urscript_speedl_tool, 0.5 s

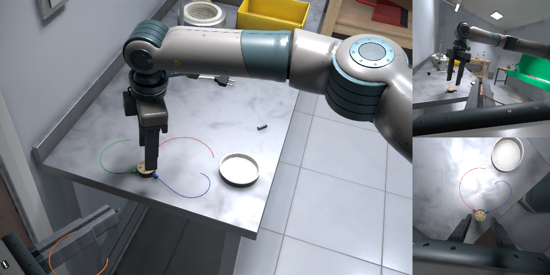R -84 653 593, -5 100 1, 27 2 -96, 58. L -123 564 372, 74 0 67, 63 -34 -70, 7. Camera 717, 4 71 70, 100 -6 0

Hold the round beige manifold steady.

speedl(in_tool([-0.001, -0.013, -0.006, -0.02, 0.03, -1.26]), a=5) # right
rq_move(140) # right
speedl(in_tool([0.000, 0.000, 0.000, 0.00, 0.00, 0.00]), a=5) # left
rq_move(255) # left
